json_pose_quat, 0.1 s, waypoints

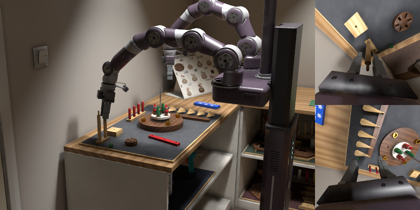R 509 -228 232, 0 0 -100, -44 90 0, 56. L 619 269 136, 12 12 -99, -71 71 0, 34. Base. Camera -410 1840 728, 42 -87 -28, -90 -43 0
{"right": {"position": [0.509, -0.228, 0.232], "rotation": [0.000, 0.226, -0.974, -0.001], "gripper": 0.056}, "left": {"position": [0.619, 0.269, 0.136], "rotation": [0.080, -0.382, 0.920, 0.032], "gripper": 0.034}, "base": [0.000, 0.000, 0.000]}

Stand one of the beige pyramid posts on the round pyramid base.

{"right": {"position": [0.508, -0.229, 0.232], "rotation": [0.001, 0.223, -0.975, 0.000]}, "left": {"rotation": [0.085, -0.378, 0.921, 0.034], "gripper": 0.000}}
